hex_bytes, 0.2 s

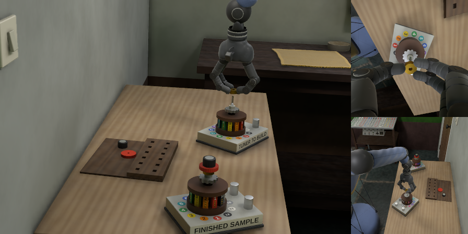R 207 544 1790, 2 100 8, -89 -2 45, 16, tips 0 -20 158, 15 18 160, -15 19 160. Base. Camera 718, 1 33 94, 100 -4 0

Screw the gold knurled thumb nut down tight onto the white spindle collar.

8098028337A08197F9FEF800800800800800800800800800800800800
